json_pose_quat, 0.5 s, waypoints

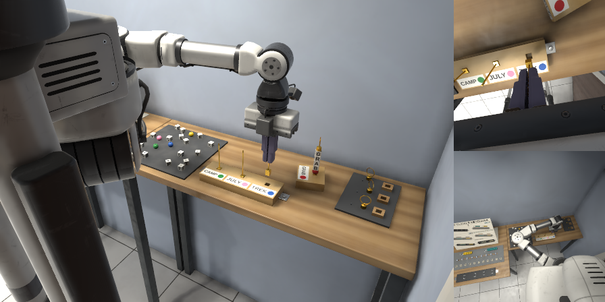R 619 -43 907, 0 0 -100, 15 -99 0, 2. Base. Camera 50 -386 1323, 66 54 -52, 63 -77 -1
{"arm": {"position": [0.619, -0.043, 0.907], "rotation": [0.002, 0.997, 0.074, -0.002], "gripper": 0.002}, "base": [0.000, 0.000, 0.000]}

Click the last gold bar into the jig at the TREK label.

{"arm": {"position": [0.620, -0.044, 0.874], "rotation": [0.002, 0.997, 0.074, -0.001], "gripper": 0.000}}
